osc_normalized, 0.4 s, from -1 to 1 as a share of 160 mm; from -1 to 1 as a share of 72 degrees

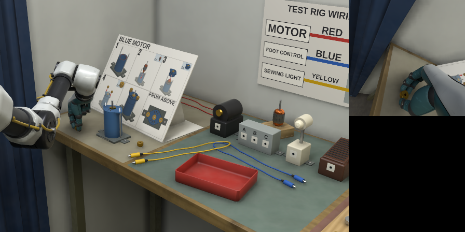R 687 -166 877, 0 0 -100, 85 53 0, 13, tips 14 31 124, 24 59 125, 7 60 125, -10 43 55, -22 41 51. Base. Camera -661 -599 1477, 92 7 -38, 8 -100 2

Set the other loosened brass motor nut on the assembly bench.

[0.000, 0.000, 0.000, 0.000, 0.000, 0.000, 0.30, 0.004, -0.070, 0.004, 0.001, 0.077, 0.002, -0.001, 0.077, 0.002, 0.001, -0.008, 0.021, -0.002, -0.003, 0.018, 0.000, 0.000, 0.000]
